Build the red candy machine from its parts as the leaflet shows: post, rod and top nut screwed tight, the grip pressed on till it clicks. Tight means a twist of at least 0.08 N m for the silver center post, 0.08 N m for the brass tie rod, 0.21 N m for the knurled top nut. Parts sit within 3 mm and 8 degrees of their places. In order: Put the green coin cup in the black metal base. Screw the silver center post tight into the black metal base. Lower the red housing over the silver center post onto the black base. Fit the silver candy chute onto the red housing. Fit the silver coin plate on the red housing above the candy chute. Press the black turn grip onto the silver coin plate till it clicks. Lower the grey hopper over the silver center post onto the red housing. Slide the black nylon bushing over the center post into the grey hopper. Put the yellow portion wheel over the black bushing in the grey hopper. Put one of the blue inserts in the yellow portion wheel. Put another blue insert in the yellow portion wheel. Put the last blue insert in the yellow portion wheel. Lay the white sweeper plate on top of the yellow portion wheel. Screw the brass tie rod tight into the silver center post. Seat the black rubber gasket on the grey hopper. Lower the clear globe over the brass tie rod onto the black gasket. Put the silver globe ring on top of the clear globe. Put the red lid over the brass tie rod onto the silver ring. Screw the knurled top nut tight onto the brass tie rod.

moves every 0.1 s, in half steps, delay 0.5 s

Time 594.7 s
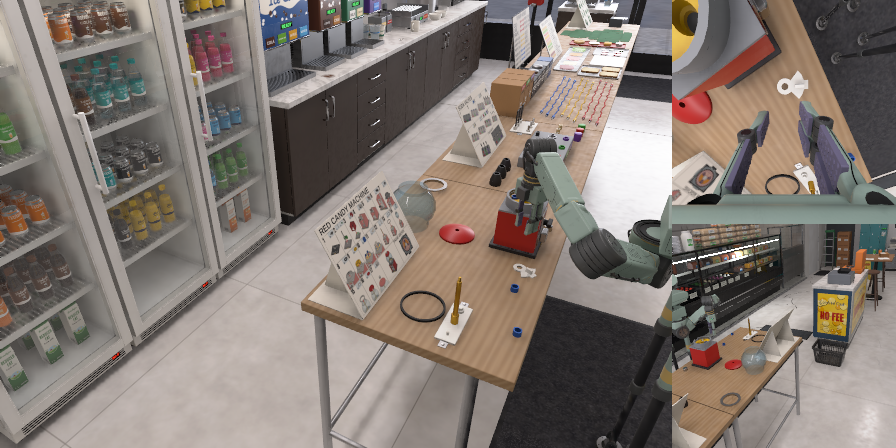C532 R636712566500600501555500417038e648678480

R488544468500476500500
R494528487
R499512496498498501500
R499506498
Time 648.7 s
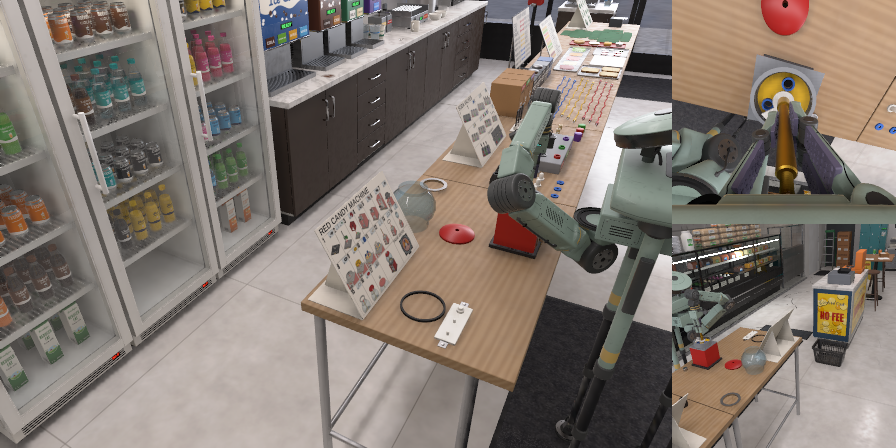C532 R650685608499600502527498596013e610663536

R500500500498584501500
R500500500499606503500e473532540
R500500500499610503500e494510513
R500500500499610503500e500500500
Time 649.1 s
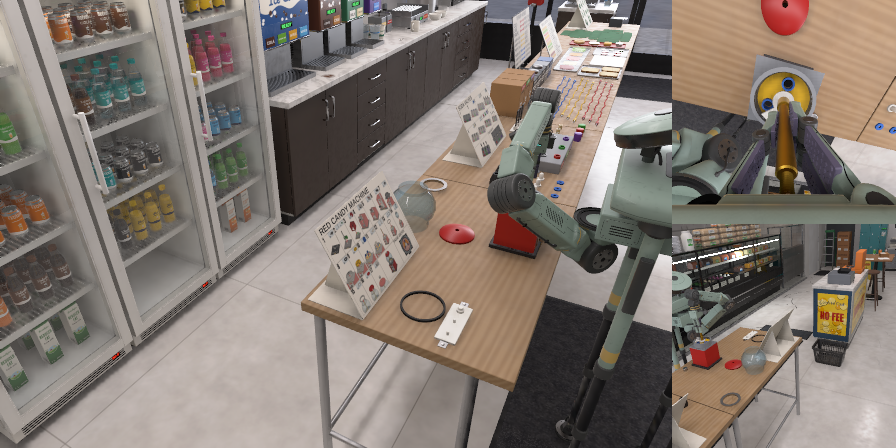C532 R650685608499600502529498596012e609663536

R500500500499610503500e500498500
R500500500499612503500e500498500
R502500499499608503500e502498499
R503500501499610503500e502500499
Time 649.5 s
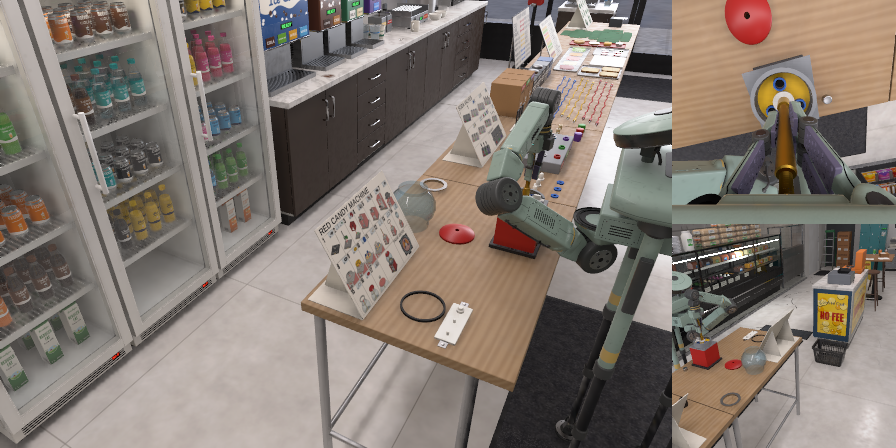C532 R650685608499600502583499555012e604669543

R502500499499610503500e500500500
R502500499499612503500e500500500
R502500499499612503500e500498500
R502500499498612501500e500498500
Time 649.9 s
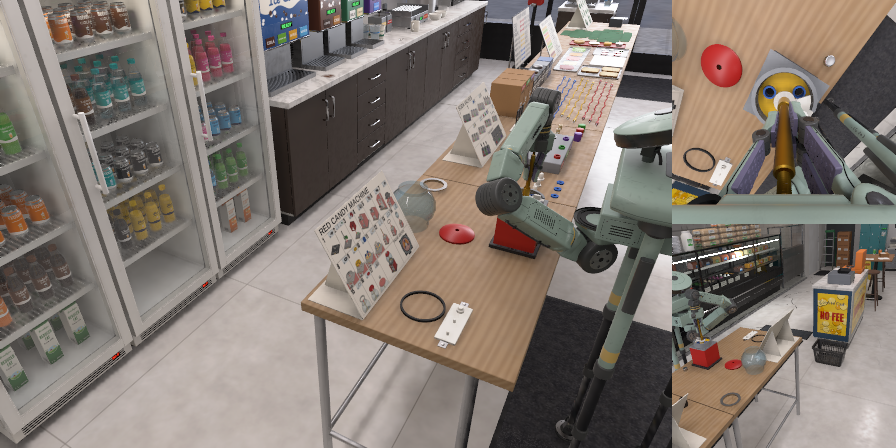C532 R650685608499600502598501479012e604669543

R502500499498612501500e500498500
R501500497499610503500e502500499
R501500497499612503500e502500499
R501500497499612503500e502498499
